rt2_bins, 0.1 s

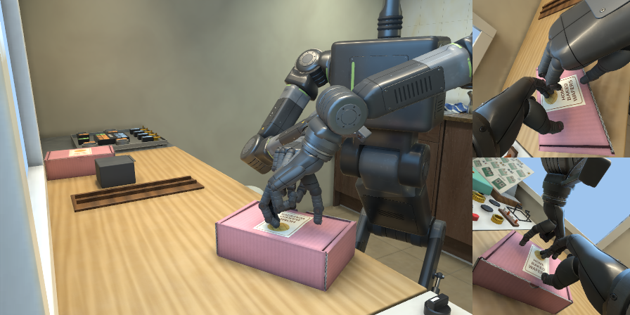R 489 -8 957, 48 2 -88, 88 4 48, 38, tips 15 20 125, 23 73 125, 6 74 125, -10 40 66, -22 39 59. L 548 33 933, -5 14 -99, -38 91 15, 64, tips 14 -7 125, 23 -87 125, 6 -85 125, -10 -40 66, -22 -39 59. Base. Camera 1127 376 1223, -74 -62 -24, -64 77 -3

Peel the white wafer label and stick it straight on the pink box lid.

0 133 116 129 128 128 128 150 128 128 128 128 128 128 128 128 128 128 128 128 128 128 128 128 127 130 128 127 130 82 128 128 128 128 129 129 127 127 128 128 128 128 128 128 128 128 128 128
